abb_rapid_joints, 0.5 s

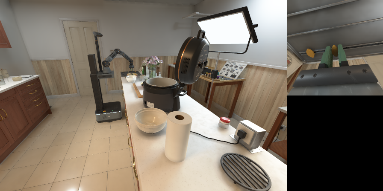R joints -21 43 88 0 48 111, 545 183 41, 0 0 -100, -100 1 0, 18. Torso joints 568. Base. Camera 204 -2320 545, 21 89 -40, 97 -24 -1
MoveAbsJ [-20.7,43.4,88.1,0.0,48.2,111.4], vmax, fine, tool0;
g_MoveTo 18.4;
Set_torso [568.4];
Set_base [0.0,0.0,0.0];

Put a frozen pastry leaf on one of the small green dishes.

MoveAbsJ [-8.2,34.6,96.1,0.1,49.1,98.9], vmax, fine, tool0;
g_MoveTo 16.3;
